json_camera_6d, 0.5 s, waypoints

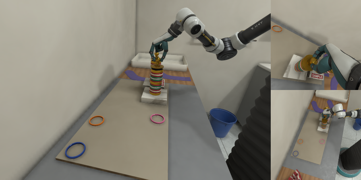R 123 -169 738, -2 89 45, -92 -20 35, 23, tips 16 27 124, 24 65 125, 6 65 124, -10 41 57, -22 42 51. Base. Camera 438, 2 -89 -45
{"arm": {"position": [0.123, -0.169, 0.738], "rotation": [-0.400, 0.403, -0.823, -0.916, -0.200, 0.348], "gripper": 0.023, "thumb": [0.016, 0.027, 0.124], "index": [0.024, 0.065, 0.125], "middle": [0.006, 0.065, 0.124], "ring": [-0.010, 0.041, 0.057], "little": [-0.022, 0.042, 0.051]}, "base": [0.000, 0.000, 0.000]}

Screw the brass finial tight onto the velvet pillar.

{"arm": {"position": [0.122, -0.167, 0.738], "rotation": [-0.502, 0.386, -0.774, -0.865, -0.236, 0.443], "gripper": 0.030, "thumb": [0.016, 0.024, 0.124], "index": [0.024, 0.071, 0.125], "middle": [0.006, 0.070, 0.124], "ring": [-0.009, 0.040, 0.056], "little": [-0.021, 0.042, 0.052]}, "base": [0.000, 0.000, 0.000]}
